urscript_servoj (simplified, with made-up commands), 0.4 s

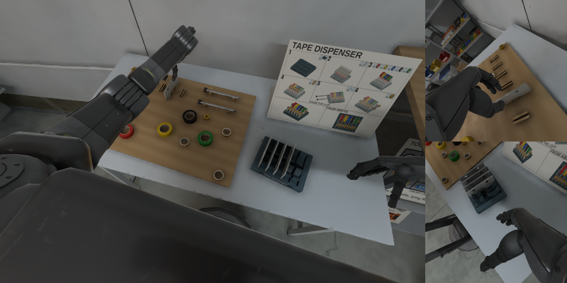R joints 48 70 -64 84 112 -79 -10, 333 -358 139, -71 27 -65, 68 53 -51, 96, tips 15 -12 123, 21 106 124, 4 106 125, -13 107 122, -28 104 102. L joints 56 21 -40 43 6 -94 98, 594 400 96, 0 0 -100, 1 -100 0, 22, tips 15 -28 124, 24 -65 126, 6 -65 125, -10 -40 66, -21 -39 60. Torso joints 349. Base. Head 19 61. Camera 59 20 673, 45 16 -88, 32 -95 0
right: servoj([0.8329, 1.2163, -1.1117, 1.4745, 1.9526, -1.3770, -0.1763])
right: rq_move(0)
right: set_thumb([0.015, -0.012, 0.123])
right: set_index([0.021, 0.106, 0.124])
right: set_middle([0.004, 0.106, 0.125])
right: set_ring([-0.013, 0.107, 0.122])
right: set_little([-0.028, 0.104, 0.102])
left: servoj([0.9841, 0.3623, -0.6975, 0.7473, 0.1128, -1.6331, 1.7179])
left: rq_move(197)
left: set_thumb([0.015, -0.028, 0.124])
left: set_index([0.024, -0.065, 0.126])
left: set_middle([0.006, -0.065, 0.125])
left: set_ring([-0.010, -0.040, 0.066])
left: set_little([-0.021, -0.039, 0.060])
set_torso([0.349])
set_base([0.000, 0.000, 0.0000])
set_head([0.3257, 1.0616])

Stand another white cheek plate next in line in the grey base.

left: servoj([1.0001, 0.3140, -0.6978, 0.5939, 0.0999, -1.5237, 1.7323])
left: rq_move(227)
left: set_thumb([0.015, -0.032, 0.125])
left: set_index([0.024, -0.057, 0.125])
left: set_middle([0.006, -0.059, 0.125])
left: set_little([-0.021, -0.040, 0.060])
set_base([0.000, 0.000, -0.0001])
